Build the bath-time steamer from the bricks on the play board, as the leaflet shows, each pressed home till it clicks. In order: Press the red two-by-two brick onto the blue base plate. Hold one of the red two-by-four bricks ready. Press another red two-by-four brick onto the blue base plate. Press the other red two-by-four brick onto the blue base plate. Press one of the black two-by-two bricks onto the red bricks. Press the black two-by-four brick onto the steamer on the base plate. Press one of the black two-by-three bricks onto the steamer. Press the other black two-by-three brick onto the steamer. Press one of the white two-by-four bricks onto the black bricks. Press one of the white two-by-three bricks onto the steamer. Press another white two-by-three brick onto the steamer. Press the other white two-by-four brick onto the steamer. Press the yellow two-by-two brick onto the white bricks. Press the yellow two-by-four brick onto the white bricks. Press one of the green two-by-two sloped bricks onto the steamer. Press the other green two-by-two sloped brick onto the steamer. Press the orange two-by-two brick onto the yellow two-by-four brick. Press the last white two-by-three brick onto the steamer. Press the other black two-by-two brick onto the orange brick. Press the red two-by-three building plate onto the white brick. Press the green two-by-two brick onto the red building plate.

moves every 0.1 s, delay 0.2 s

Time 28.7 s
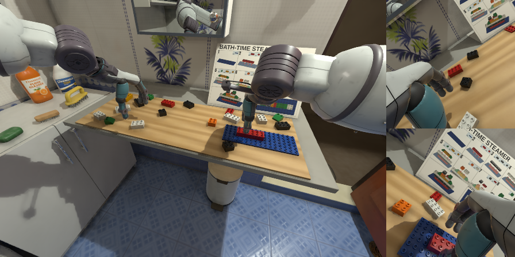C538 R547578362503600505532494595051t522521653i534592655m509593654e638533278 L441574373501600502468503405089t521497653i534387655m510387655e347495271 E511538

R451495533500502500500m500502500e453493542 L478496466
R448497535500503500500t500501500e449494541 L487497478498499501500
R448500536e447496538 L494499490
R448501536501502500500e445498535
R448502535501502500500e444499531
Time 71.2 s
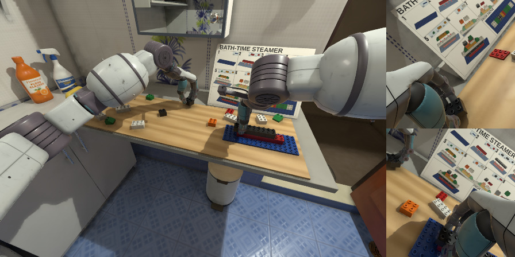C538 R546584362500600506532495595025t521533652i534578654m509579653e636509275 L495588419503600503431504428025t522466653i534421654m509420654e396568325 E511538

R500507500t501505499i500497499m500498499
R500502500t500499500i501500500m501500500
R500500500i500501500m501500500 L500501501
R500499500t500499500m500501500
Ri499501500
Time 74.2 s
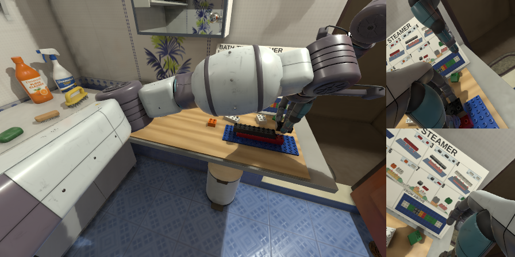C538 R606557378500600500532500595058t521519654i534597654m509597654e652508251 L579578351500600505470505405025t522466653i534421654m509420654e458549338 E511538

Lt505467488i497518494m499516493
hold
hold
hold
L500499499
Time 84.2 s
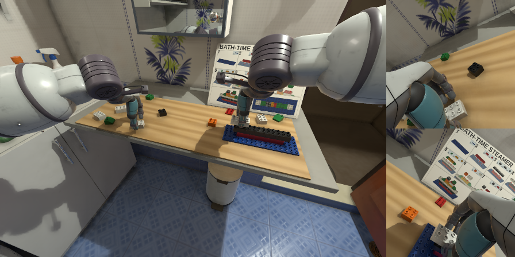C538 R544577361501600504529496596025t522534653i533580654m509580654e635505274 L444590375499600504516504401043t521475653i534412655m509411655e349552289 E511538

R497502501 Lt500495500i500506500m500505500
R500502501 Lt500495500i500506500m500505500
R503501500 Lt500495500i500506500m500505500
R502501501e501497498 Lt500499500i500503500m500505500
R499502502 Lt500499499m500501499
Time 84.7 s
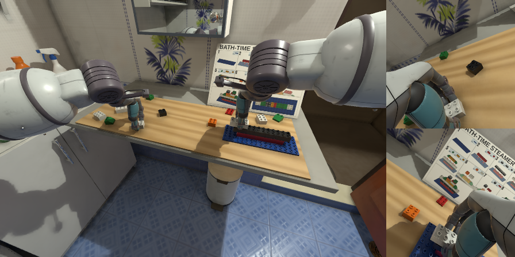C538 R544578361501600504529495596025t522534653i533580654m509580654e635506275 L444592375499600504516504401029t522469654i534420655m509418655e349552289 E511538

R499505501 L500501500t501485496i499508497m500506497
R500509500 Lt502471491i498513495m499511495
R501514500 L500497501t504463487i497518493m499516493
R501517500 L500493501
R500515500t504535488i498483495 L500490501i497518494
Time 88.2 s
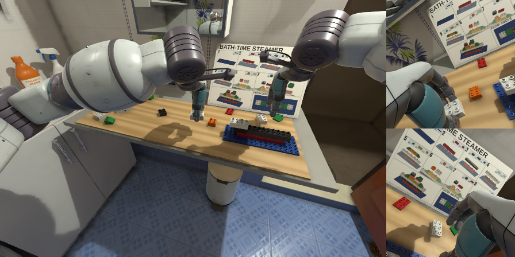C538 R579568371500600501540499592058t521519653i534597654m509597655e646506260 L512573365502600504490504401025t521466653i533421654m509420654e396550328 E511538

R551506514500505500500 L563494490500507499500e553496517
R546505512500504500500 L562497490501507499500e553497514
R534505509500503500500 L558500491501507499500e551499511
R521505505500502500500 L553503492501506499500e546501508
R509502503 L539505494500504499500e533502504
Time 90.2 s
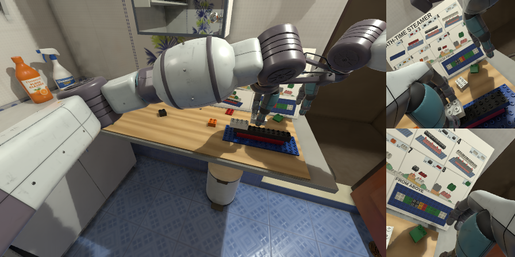C538 R606572378500600500547500588058t521519653i534597654m509597655e651512254 L557573357504600504473505404025t521466653i533421654m509420654e436549338 E511538

L500513501
L499513501
L499511500
L498508500
L499505500
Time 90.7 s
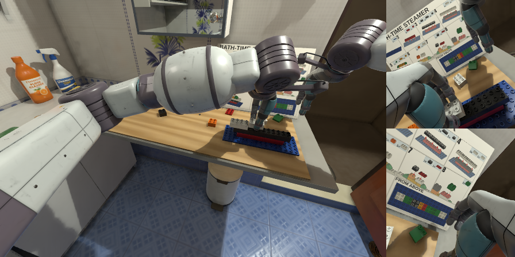C538 R606572378500600500547500588058t521519653i534597654m509597655e652512253 L557579358504600503473504404025t521466653i533421654m509420654e435553337 E511538

L499502499
L499501498
L499502498
L500505499
L501509500
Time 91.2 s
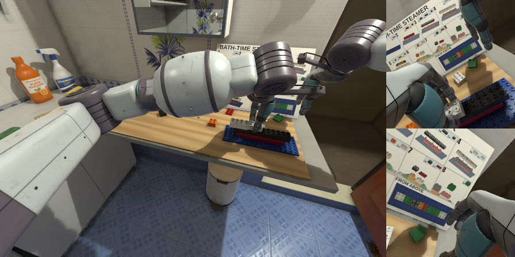C538 R606572378500600500547500588058t521519653i534597654m509597655e651512253 L557580357504600503473504404025t521466653i533421654m509420654e434554337 E511538

L501513501e499503500
L500516501
L500514500
hold
hold
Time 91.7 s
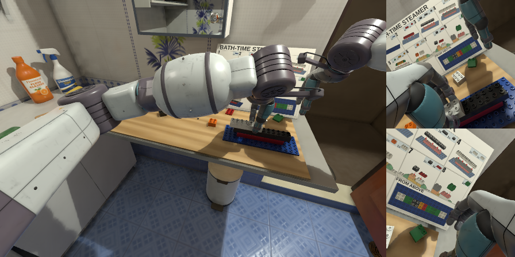C538 R606572378500600501547500588058t521519653i534597654m509597655e652512254 L557581358505600504473505404025t521466652i533421654m509420653e434554338 E511538

L501508501t502482495i499509497m499508497
L501502501t500499500i500501500m500501500
L501501500t500501500i500499500m500499500
L500500500
Lt500499500i500499500m500499500
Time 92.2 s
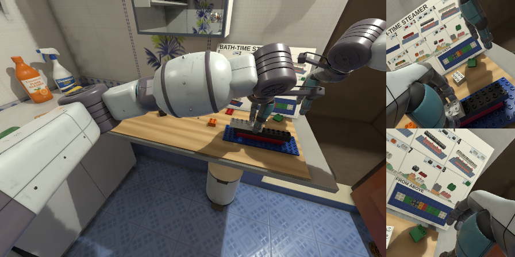C538 R606572378500600500547500588058t521519653i534597654m509597655e652511253 L557581357504600503473504404028t521468653i534420655m509419654e434553337 E511538

L500497500t500500499i500499500m500499500
L500486500t500504500i500495500m500495500
R500501500500501500500 L499476500t500508500i500489500m500490500
R496501500500504500500 L493475502500499500500t501510501i500488500m500489501e497484501
R491503502500508499500 L484481505500497500500t501510501i500489500m500490501
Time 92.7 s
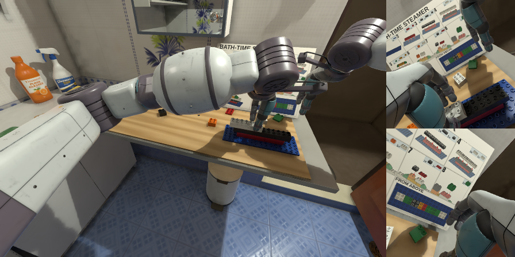C538 R606572378500600500548500588058t521519653i534597654m509597655e651511253 L557575357504600503473504404039t521472653i534414655m509413654e435551337 E511538

R483504504500515499500 L469487511500495500500t500506500
R476506505500521499500e478490531 L455493515500494500500m500497500e463497495
R470506506500525498500e470488538 L447496517500493500500e455498492
R468505506500528498500e465490542 L443498518500493500500e454500489
R469506506500529498500e462493543 L443501518499493501500e454502487
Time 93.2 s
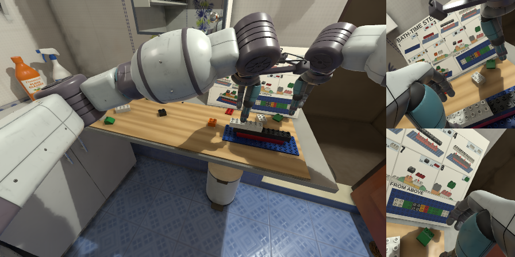C538 R597574380501600501572499569058t521519653i534597654m509597655e643508266 L538569363504600504482505402058t521482653i534403655m509403655e420547336 E511538

R470507507500528498500e459496542 L444502518499492501500e454502485
R469507507499528498500e458499541 L444503519500492501500e456502484
R469507506500528498500e458502539 L443505519500492501500e456502482
R470506506500527498500e459504535 L443506518500492501500e457502480
R472505505500524498500e459499530 L443506518500492501500e459502478
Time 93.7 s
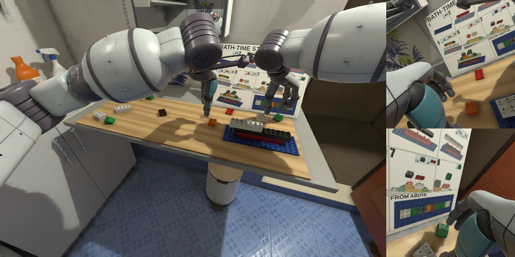C538 R581578383503600501597497523058t521519653i534597654m509597655e622507287 L508570373503600504496504400058t521482653i534403655m509403655e395548327 E511538

R480505503500518499500e467494521 L444507518500492501500e460502477
R488503502500511499500e478493512 L444507518500493501500e464502477
R495502501e489497506 L444507518500493501500e465502476
R498500501500502500500 L444507518500492500500e467500475
L444508518500492500500e468500474
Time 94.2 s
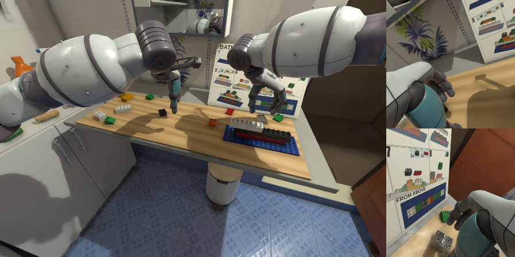C538 R571580385505600500600495495058t521519653i534597654m509597655e608505296 L477574383501600504510504401058t521482653i534403655m509403655e374550315 E511538

L444508518500492501500e471500475
L443508519500492501500e474499476
L443508519500492501500e475498476
L443507518501492501500
L444506518501492500500
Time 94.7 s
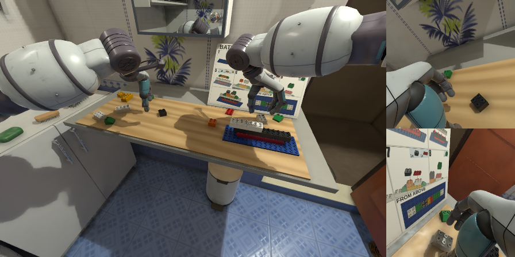C538 R571580385504600500600496494058t521519653i534597654m509597655e608505297 L446578393500600503524503403058t521482653i534403655m509403655e359549301 E511538

L446506517501493500500
L451506515500493501500
L465504512500495501500e491497489
R501500500 L478503508501497501500
L490502503
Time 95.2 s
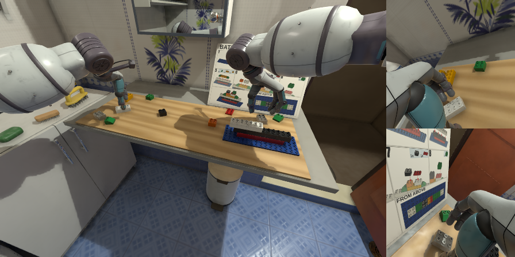C538 R571580385504600500600496494058t521519653i534597654m509597655e608505297 L420582402499600503536503407058t521482653i534403655m509403655e351549292 E511538

hold
L501500500500500500500
hold
R500501500t500503500i500498500m500498500 L500500500
R504506500t500506500i500495500m500495500
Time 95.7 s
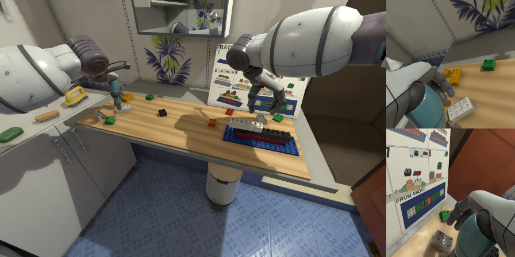C538 R571581385504600500600496494058t521519653i534597654m509597655e608505296 L417582403498600504537504407058t521482653i534403655m509403655e350549291 E511538

R507513499t500506500m500495500
R508518499i500495500m500495500
R506520500t500504500i500495500m500495500
R503516500i500495500m500495500
R500511500t500504500i500495500m500495500
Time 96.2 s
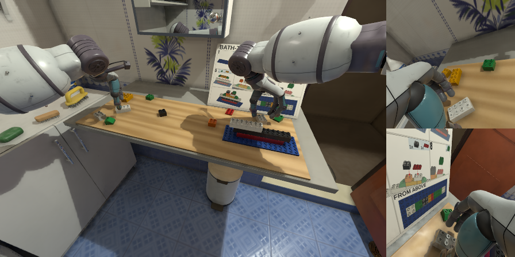C538 R574588385504600500600496494044t521525653i534590655m509590654e610509297 L417582403498600504537505407058t521482653i534403655m509403655e350549291 E511538

Rt500504500i500495500m500495500
R500501500t500504500i500495500m500495500
Rt500504500i500495500m500495500
Rt500504500i500495500m500495500
Rt500504500i500495500m500495500
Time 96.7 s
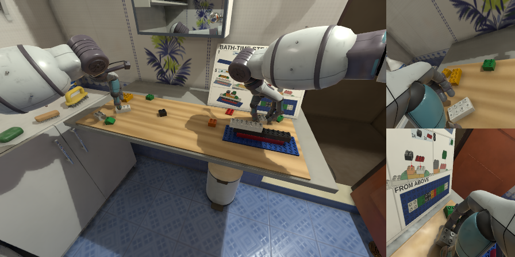C538 R575590385504600500600496494031t521531653i534582655m509582655e610511297 L417582403498600504537504407058t521482653i534403655m509403655e350549291 E511538

Rt500506499i499497499m500497499
Rt502520495i498492497m500492496
Rt503533489i498486495m499486493
R500495500t504535487i498484495m499484493
R500488500500499500500t503536487i498482494m499483493e499491498
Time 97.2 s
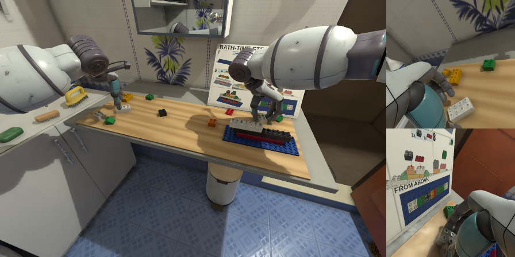C538 R575590385504600500600496494026t522533653i533580654m509580654e610511297 L417582403498600504537504407058t521482653i534403655m509403655e350549291 E511538

R499483497500496500500t503535487e503487494
R498480493500493500500e507486491
R498478487500486500500e515483484
R497478482500479500500
R496478479500475500500
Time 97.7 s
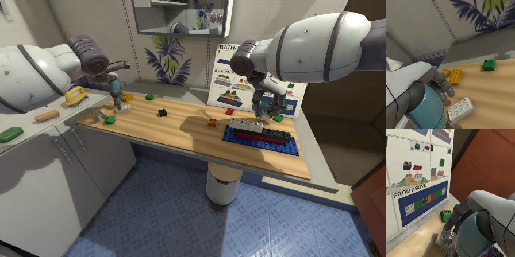C538 R574581382505600500600495506025t522534653i534580654m509580654e614504292 L417582402498600504537504407058t521482653i534403655m509403655e350549291 E511538

R495479477499473501500
R495481477499472501500e529486468
R495485477500473501500
R495489477500473501500
R496494477500473501500e535518470
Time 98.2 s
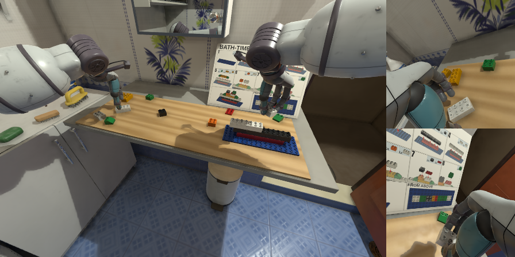C538 R571571370504600502584495553025t522534653i534580654m509580654e629497276 L417582403499600504537504407058t521482653i534403655m509403655e350549291 E511538

R496498478500473501500
R497502478499473501500
R496503479499474501500
R496504480500476501500e523510470
R497505486500482501500e517507477
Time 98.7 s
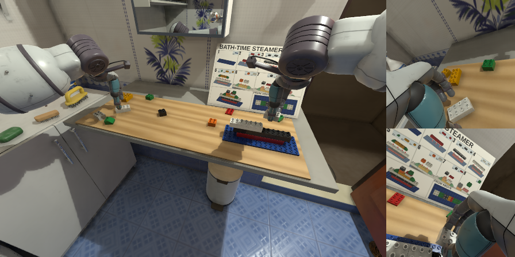C538 R568569358503600504548495588025t522534653i534580654m509580654e645504260 L417582402498600504537504407058t521482653i534403655m509403655e350549291 E511538

R499505492500489501500e511508486
R500504497
R500502499
R500500500499500501500
hold
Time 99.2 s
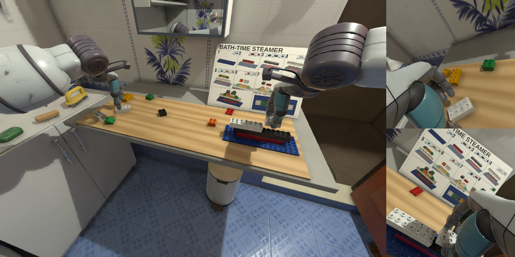C538 R568571353502600505531495595025t522534653i534580654m509580654e650507254 L417582402498600504537504407058t521482653i534403655m509403655e350549291 E511538

hold
hold
hold
R500505500 L499507505t500496501i500504500m500504500
R499511499 L498514510t500494501i500505500m500505500
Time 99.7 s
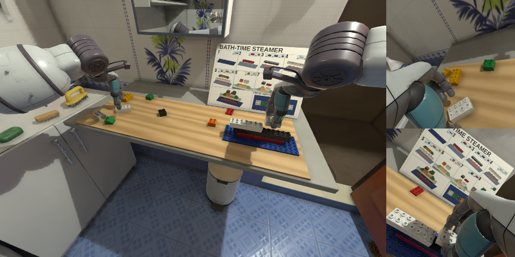C538 R568571353501600504531496595025t522534653i534580654m509580654e650507254 L417582402498600504537504407058t521482653i534403655m509403655e350549291 E511538

R499514500 L497519511t500494500i500505500m500505500
R499513500 L498519508500499500500t500495500i500505500m500505500
R499510500 L499516504t500496500i500506500m500505500
R498508500 L500511501t500496500i500505500m500505500
R499505501 L500505500t500496500i500506500m500505500
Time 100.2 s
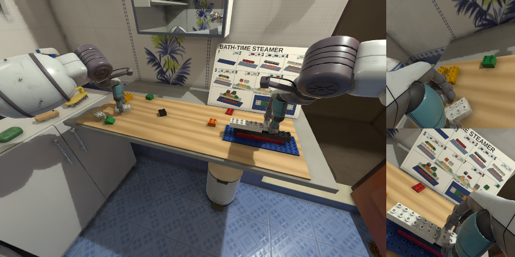C538 R567577353501600504531496595025t522534653i534580654m509580654e650510255 L416591406498600504538504408043t522474654i534411655m509411655e352552292 E511538

R500502502 Lt500495500i500506500m500505500
Lt500495500i500506500m500505500
R501502503 Lt500495500i500506500m500505500
R501506502e500499500 Lt500498500i500506500m500505500
R500510500 Lt500493499i500504499m500503499
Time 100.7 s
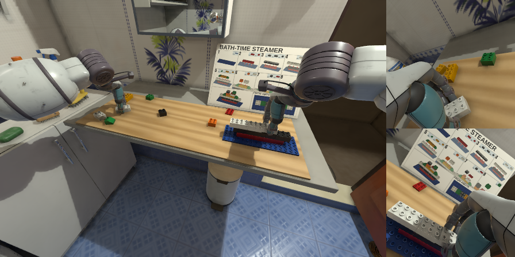C538 R567578354501600504531496595025t521534653i534579654m509579654e650511256 L416592407498600504538504408029t522468654i534419655m509418655e352553293 E511538

R500514500 Lt502479494i499509497m499508496
R500517500 Lt503466488i498514494m499513493
R500515500 L500497501t504463486i497517494m499516493
L500494502i497519494m499517494
L501491502m499517493
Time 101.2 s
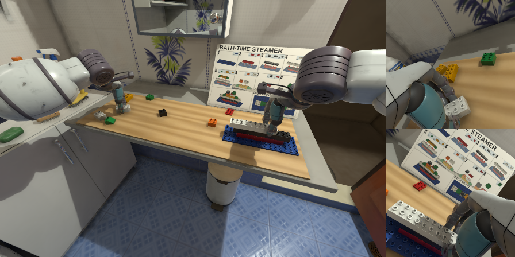C538 R567580354501600505531495595025t521534653i534579654m509579654e650511256 L416591407498600504538504408025t522466653i534420654m509420654e352553293 E511538

L501491502e500494501
hold
L500499502
hold
hold
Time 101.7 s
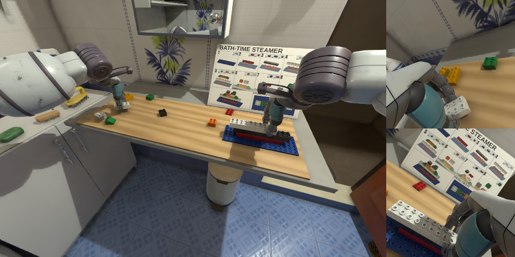C538 R567580354501600505531495595025t521534653i534579654m509579654e650511257 L416587407498600504538504408025t522465653i534420655m509419654e352551293 E511538

hold
hold
L501502503
L501503504
L501503503
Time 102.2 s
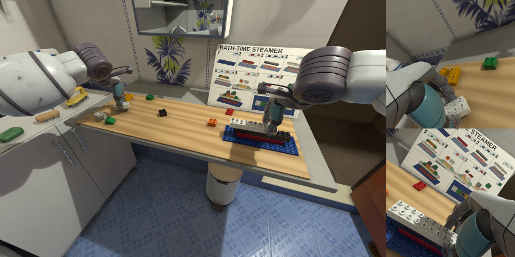C538 R567580354501600505531495595025t521534653i534579654m509579654e650511256 L416587407498600504538505408025t522465653i534420655m509419654e352551294 E511538

hold
hold
R500508500t503530490i498486495m499486494 L507499500500501500500
R500502500t501513497i499494498m500494498 L517496496500502500500
R500501500t500499500i500499500m500499500 L532493491500504500500
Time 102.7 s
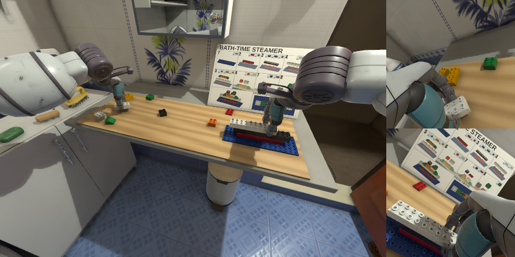C538 R567579354501600504531496595025t521534653i534579654m509580654e650511256 L417587407499600504537505407025t522465653i534420655m509419654e352551294 E511538

R500500500i500501500m499500500 L544491485500506500500e511499513
R500500500m500501500 L553490481499506500500e514497517
R500497500t500500499i500501500e499495499 L556489480499506500500
R500486500t500499500i500502500m500502500 L557489481500507500500
R501473501t500495500i500506500m500506500 L557490481500507499500
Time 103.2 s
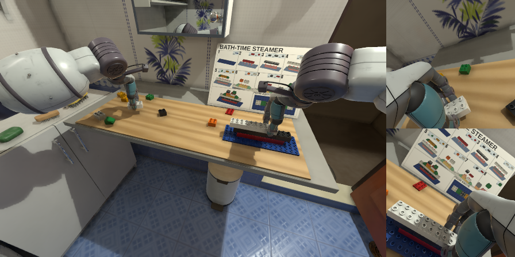C538 R567579354501600504531496595030t521531653i534581654m509582654e650510255 L441582398499600504528504404025t522465653i534420655m509419654e358550301 E511538

R506471502t500492500i500509500m500510500e503499494 L557491480499507499500
R515475506t500490500i500511500m500511500e507508492 L557490480499507500500
R531482512t500492500i500510500m500510500e510508486 L558491480500507500500
R543484518499500501500e510504483 L558491481500507500500e531497524
R550486520498500501500e510505483 L557492480499507499500e534497524
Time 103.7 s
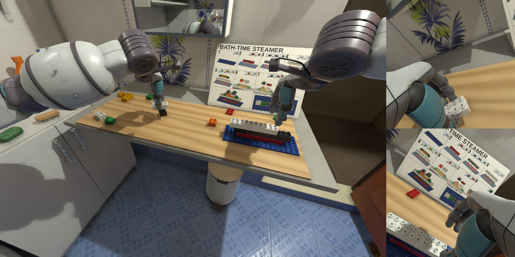C538 R576565357501600503531496595055t521520653i534595654m509596654e652510251 L475576387500600505514505401025t522465653i534420655m509419654e373551313 E511538

R553488521e508505485 L556492480499507499500e536498523
R555490522499500500500e507505487 L557493480500507500500e539498523
R554491522e505505491 L557493481500507500500e541497522
R552494521e504505494 L557494481500507499500e543497521
R547495519500500500500e502504497 L557494480500507499500e544497519
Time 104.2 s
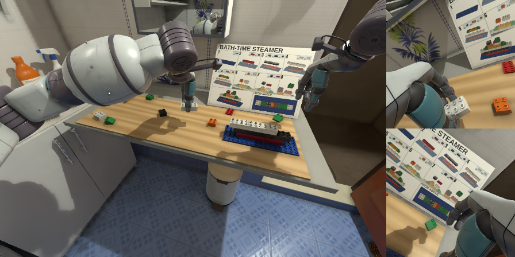C538 R602559368500600500530500595058t521519653i534597654m509597654e656513244 L502573377501600505503505400025t522465653i534420655m509419654e393550326 E511538

R534496513e501502499 L557495480500507499500e545497517
R521496508 L557495481500507499500e546497515
R509499503 L556497480500507499500e548498513
R502500501 L556498480500507500500e548498512
L556499480500507500500t503466487i497520493e549497509
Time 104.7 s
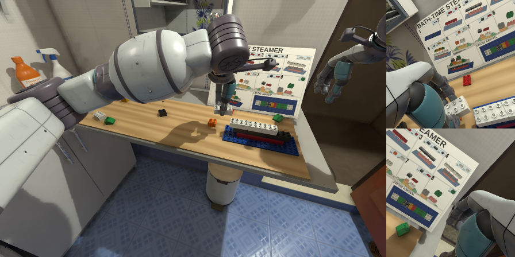C538 R618557374500600500530500595058t521519653i534597654m509597654e657514243 L533570367503600504490504401025t522465653i534420655m509419654e418548335 E511538

L557499480500507499500e549498507
R500499500500500500500 L557499480500507499500e550498504
L556503480500507499500e549499502
L554503481501507499500e546498500
L549506483501506499500e540501499
